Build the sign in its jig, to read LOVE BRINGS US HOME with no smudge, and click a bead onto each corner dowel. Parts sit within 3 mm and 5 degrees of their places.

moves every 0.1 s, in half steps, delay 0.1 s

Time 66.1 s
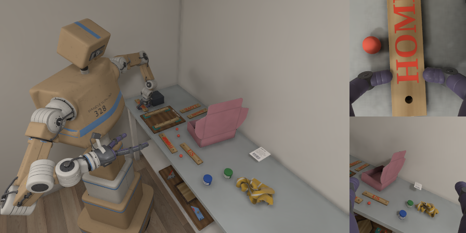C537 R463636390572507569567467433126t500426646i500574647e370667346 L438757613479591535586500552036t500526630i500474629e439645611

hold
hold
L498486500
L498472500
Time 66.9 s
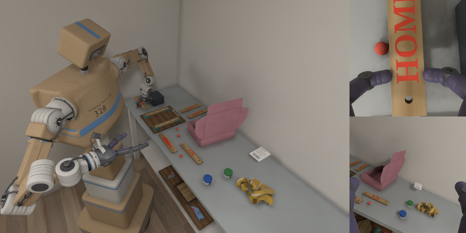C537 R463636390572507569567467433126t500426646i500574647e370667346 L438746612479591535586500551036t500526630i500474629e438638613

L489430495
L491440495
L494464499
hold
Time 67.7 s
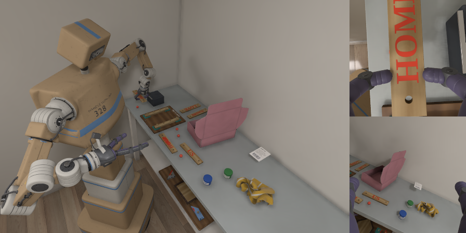C537 R463636390572507569567467433126t500426646i500574647e370667346 L436732611479591535585500552036t500526630i500474629e436624614

L519492472500460500500
L524490465500444500500
L527490467502434500500
L523492469502432500500t500486494i500519493
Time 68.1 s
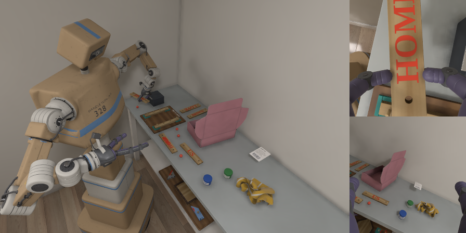C537 R463636390572507569567467433126t500426646i500574647e370667346 L441731605469591526563500578036t500526630i500474629e438628613

L521492472500432500500
L519492476500432500500
L517494476500430500500
L517494476500430500500i500520491
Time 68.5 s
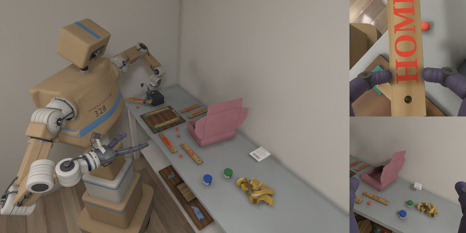C537 R463636390572507569567467433126t500426646i500574647e370667346 L445730598460591507515499599036t500526630i500473630e439631613

L516492478500432500500
L516492478500430500500
L514494478500432500500
L514494478500432500500
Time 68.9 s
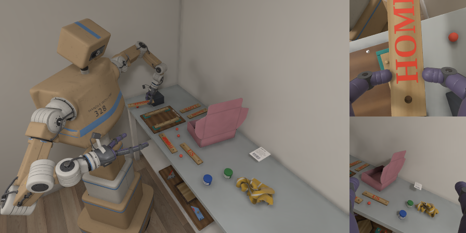C537 R463636390572507569567467433126t500426646i500574647e370667346 L450729593461591486463499593036t500526630i500473630e439630613

L514494478500430500500
L514494478498430500500e477476507
L512494477498430500500
L514494476500430500500
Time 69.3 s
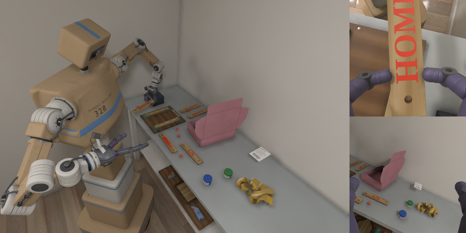C537 R463636390572507569567467433126t500426646i500574647e370667346 L453728587473591468422499562036t500526630i500473630e435624614

L513494474500428500500
L513494472500430498500
L515498472500430498500
L515502470498430500500
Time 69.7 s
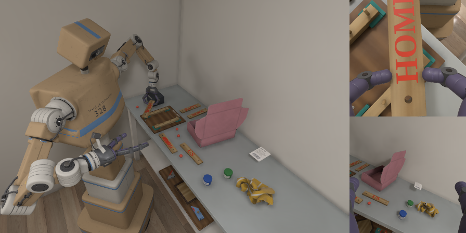C537 R463636390572507569567467433126t500426646i500574647e370667346 L457728581493591459401499514036t500526630i500473630e429618615

L517510470498430500500
L517520470500430500500
L513530474500440498500
L508538481500452498500
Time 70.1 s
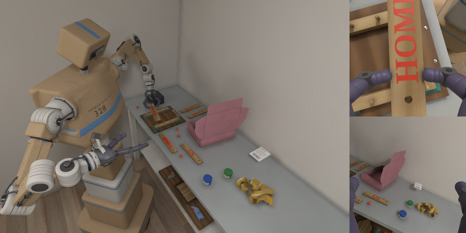C537 R463636390572507569567467433126t500426646i500574647e370667346 L462731575514591461407498463036t500526630i500473630e426618615

L503538492500472500500
L500530496
L498514498
hold
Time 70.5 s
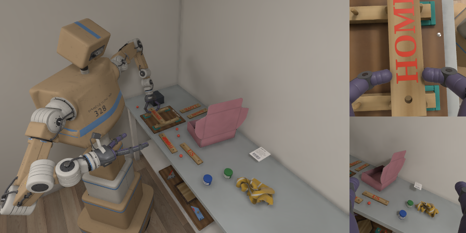C537 R463636390572507569567467433126t500426646i500574647e370667346 L463739573521591463415498447036t500526630i500473630e430624615

hold
L498498500500500498500
hold
hold
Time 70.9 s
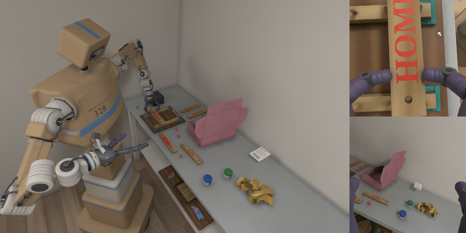C537 R463636390572507569567467433126t500426646i500574647e370667346 L463739573521591463415498447036t500526630i500473630e430625615

L472500505498500500500
L449506510496500500500
L451514509
L468518505
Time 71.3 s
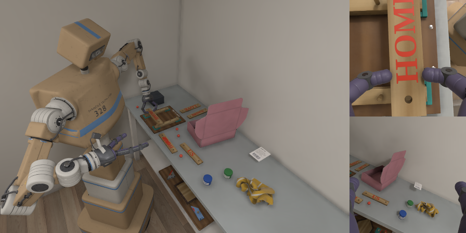C537 R463636390572507569567467433126t500426646i500574647e370667346 L457741574521590462415497447036t500526630i500473630e429624615

L484518504498500500500
L496514502
L498514500
L498514498
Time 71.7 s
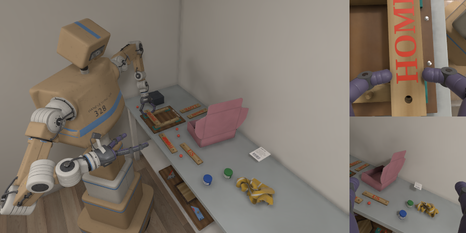C537 R463636390572507569567467433126t500426646i500574647e370667346 L454745575521590461415497447036t500526630i500473630e431627615

L498514498
L498514500
L498514500
L498514500
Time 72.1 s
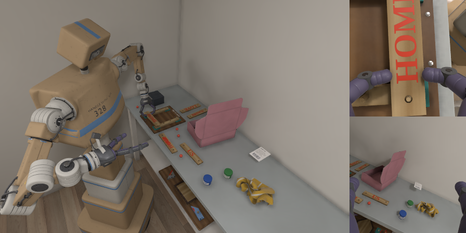C537 R463636390572507569567467433126t500426646i500574647e370667346 L454748575521590461415497447036t500526630i500473630e432630615

L498508500
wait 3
Lt500493497i500511497
L498498500t500500501i500501500
Lt500502500i500498500
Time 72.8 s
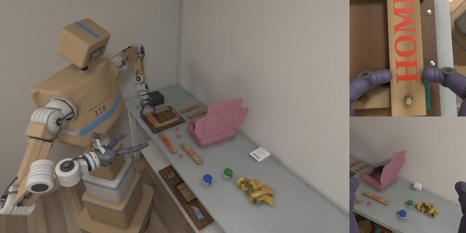C537 R463636390572507569567467433126t500426646i500574647e370667346 L454750575521590461415497447036t500526630i500473630e433632614

L498496500t500504500i500496500
Lt500507500i500495501
Lt500507501i500495502
Lt500504501i500498501
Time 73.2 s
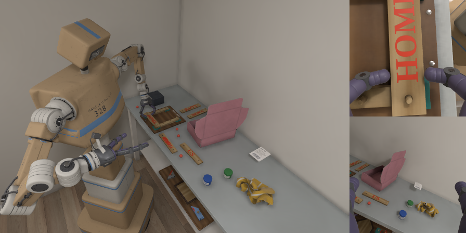C537 R463636390572507569567467433126t500426646i500574647e370667346 L454750575521590461415497447043t500530630i500470631e433632615

hold
L498496500
L498482502
L501462506502502498500
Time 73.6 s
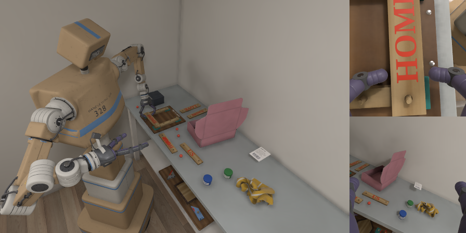C537 R463636390572507569567467433126t500426646i500574647e370667346 L454749575521590461415497447050t500534631i500467632e433632615

L507438513510510495500
L514424519519522490500
L524432517530536485500
L530448517538548484500
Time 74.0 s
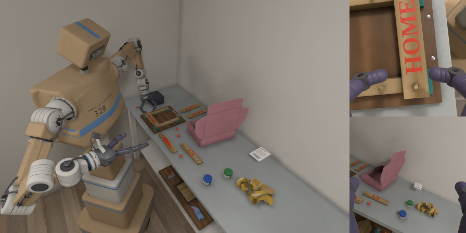C537 R463636390572507569567467433126t500426646i500574647e370667346 L456738578522592466411504454050t500534631i500468632e428620615

L534460518543556485500e490484497
L536472518541558487500
L538480516539560490500
L536484514537560492500
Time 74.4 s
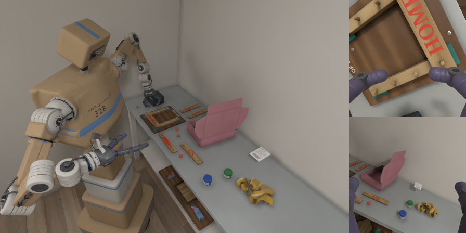C537 R463636390572507569567467433126t500426646i500574647e370667346 L463729582523596486403523497050t500534631i500468632e425615615

L536488516538562494500
L536492516536564496500
L536494514534566498500
L536494514532566500500
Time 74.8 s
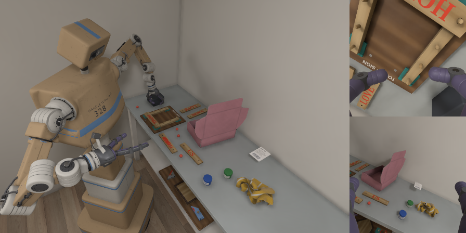C537 R463636390572507569567467433126t500426646i500574647e370667346 L472727586525597502414521547050t500534631i500468632e429618615

L536496514531566505500
L536496514529568505500
L534496514527570505500
L532496515527570507500
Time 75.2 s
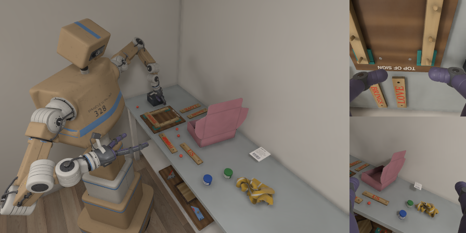C537 R463636390572507569567467433126t500426646i500574647e370667346 L480726589526596511449504586050t500534631i500468632e434624614

L534498514525570507500
L534498514525572509500
L532498515525572509500
L534498514523572510500
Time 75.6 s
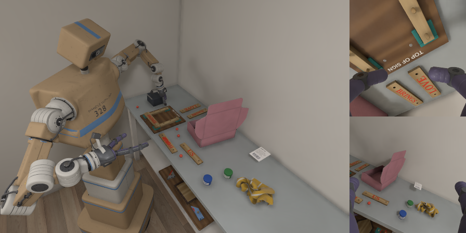C537 R463636390572507569567467433126t500426646i500574647e370667346 L488726593527595515500485599050t500534631i500468632e437627613

L534498514521570508500
L534498514521570508500
L532500515523572508500
L534500514525574507500
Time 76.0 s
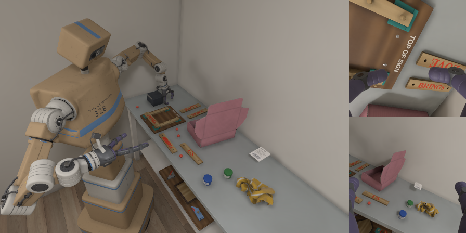C537 R463636390572507569567467433126t500426646i500574647e370667346 L496726596529595515552471581050t500534631i500468632e439630613

L534500514525570507500
L534500516525570507500
L536500516525570505500
L538500516527570505500
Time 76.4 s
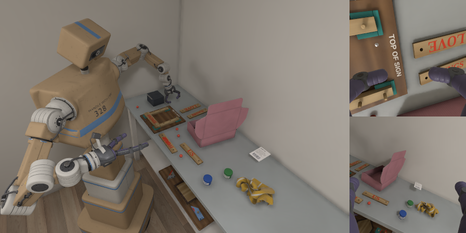C537 R463636390572507569567467433126t500426646i500574647e370667346 L504727599531594516586465536050t500534631i500468632e441633612

L536502516529568505500
L538504516533570504500
L540504516535568506500
L542506519537566506500
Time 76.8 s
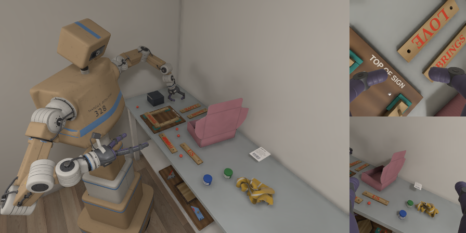C537 R463636390572507569567467433126t500426646i500574647e370667346 L513728603536591518593467481050t500534631i500468632e444637611

L547508521537564506500
L551510521539562506500
L548516519539554506500e528522481
L544518517535544504500e528524479
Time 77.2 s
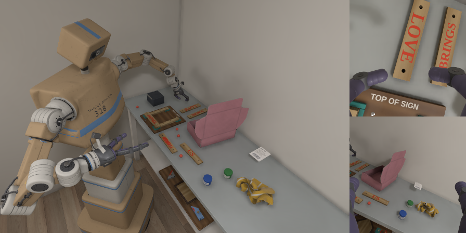C537 R463636390572507569567467433126t500426646i500574647e370667346 L523730607541588524573484433050t500534631i500468632e448643608

L530518513522528502500
L513518509512514501500
L504508504
hold
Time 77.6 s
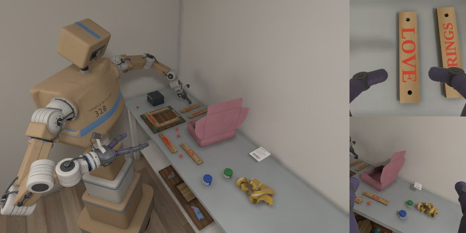C537 R463636390572507569567467433126t500426646i500574647e370667346 L531735611545584530555500417050t500534631i500468632e452647604

hold
hold
hold
L500510502t500499500
L504526504
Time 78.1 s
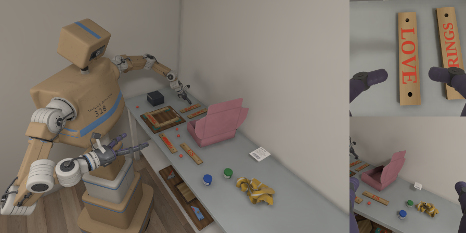C537 R463636390572507569567467433126t500426646i500574647e370667346 L531736611546584530555500417050t500534631i500468632e453648604

L509546505
L513560507
L513558507
L511550507
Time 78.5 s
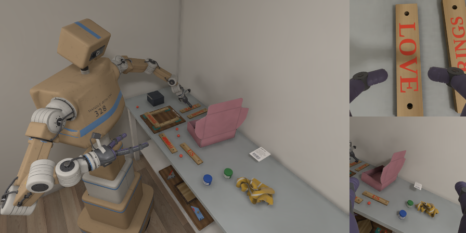C537 R463636390572507569567467433126t500426646i500574647e370667346 L534747612545584530555500417049t500533631i500468632e456654599

L509540505
L504530504
L502518502
L500512502
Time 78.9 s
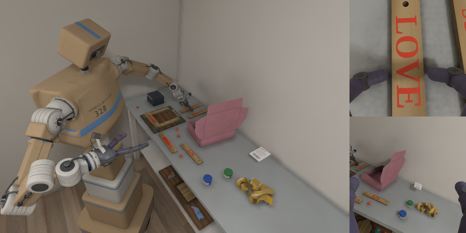C537 R463636390572507569567467433126t500426646i500574647e370667346 L536756613545584530555500417049t500533631i500468632e459661593

L500504500
hold
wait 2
Lt500496499i500505499
hold
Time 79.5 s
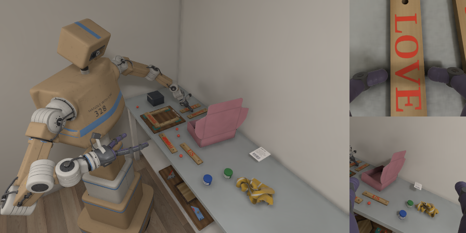C537 R463636390572507569567467433126t500426646i500574647e370667346 L536757614545584530555500417048t500532631i500468631e460663591

hold
Lt500494500i500505500
Lt500494500i500505500
Lt500497499i500503499
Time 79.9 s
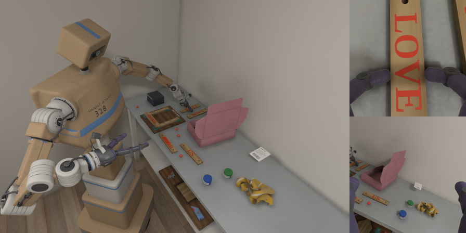C537 R463636390572507569567467433126t500426646i500574647e370667346 L536757613545584530555500417039t500528630i500472631e460663591

Lt500494497i500512495
Lt500489494i500519490
Lt500487494i500521490
Lt500487494
hold
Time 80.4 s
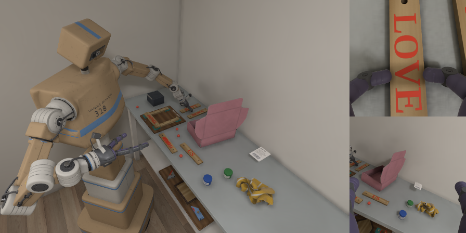C537 R463636390572507569567467433126t500426646i500574647e370667346 L536757614545584530555500417036t500526630i500474629e460663591

hold
hold
hold
L498494500
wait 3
L498480498
L496460498500498500500
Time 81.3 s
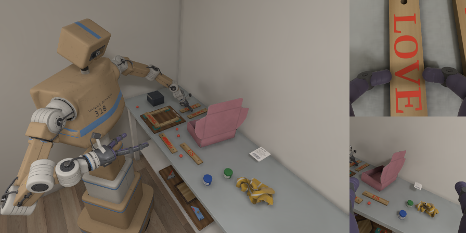C537 R463636390572507569567467433126t500426646i500574647e370667346 L536757614545584530555500417036t500526630i500473630e460663591

L492430497500492500500
L487406493500482500500
L480398486498466500500
L470406479498452500500
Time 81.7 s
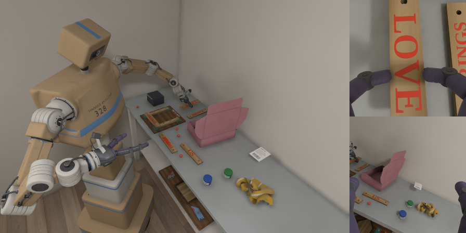C537 R463636390572507569567467433126t500426646i500574647e370667346 L535744613544584533561500420036t500526630i500473630e457654598

L459426472500444502500
L450446469500442502500
L459468474500454502500
L470484481502468502500
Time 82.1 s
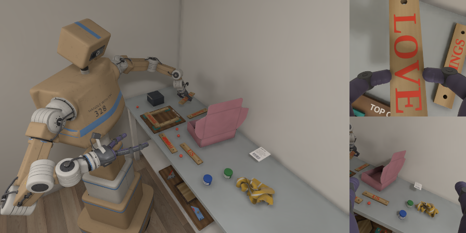C537 R463636390572507569567467433126t500426646i500574647e370667346 L526728608528584546586499449036t500526630i500473630e460650597

L476494483500476502500e527502473
L478496482500478500500e534474476
L476496485500478500500e538456478
L472494485500476502500e539452474
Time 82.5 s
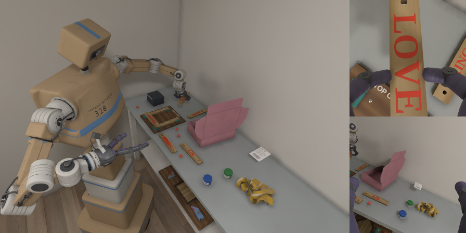C537 R463636390572507569567467433126t500426646i500574647e370667346 L521726604519584551594499467036t500526630i500473630e465649593

L464494482500466502500e544448463
L455494477500458502500e545454453
L449494473500452502500e539458451
L440496468500444502500e537464448
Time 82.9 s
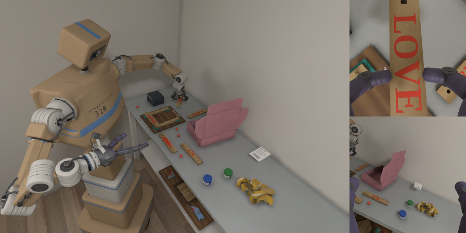C537 R463636390572507569567467433126t500426646i500574647e370667346 L514726600506584554600499490036t500526630i500473630e474638587

L432500463500440502500e531478452
L425510458500440502500e522492461
L427526460500444502500e515506468
L444548470498456502500e515526468
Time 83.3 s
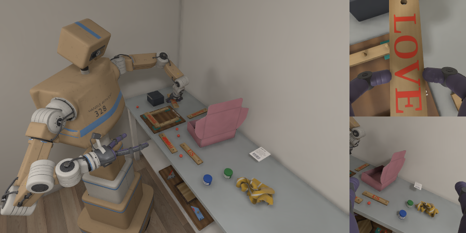C537 R463636390572507569567467433126t500426646i500574647e370667346 L499726592483584552595499533036t500526630i500473629e479633578

L462558480498470502500e511536471
L481546490498486502500
L491528495
hold
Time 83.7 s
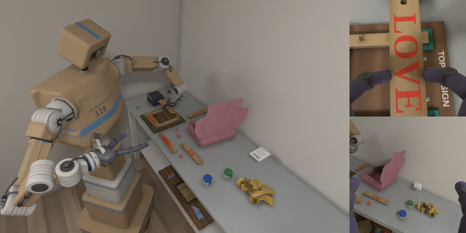C537 R463636390572507569567467433126t500426646i500574647e370667346 L491737587470584546584500554036t500526630i500474629e482639573

hold
hold
L524502495
L545508489502502500500
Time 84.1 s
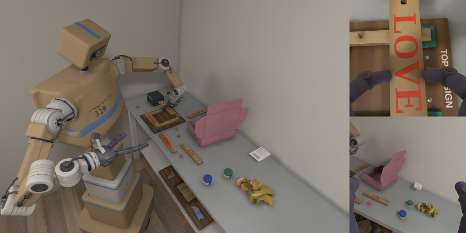C537 R463636390572507569567467433126t500426646i500574647e370667346 L491739587470584546584500554036t500526630i500474629e482640572

L541516489t500487493i500520492
L525522493502502498500
L510520497
L500516500
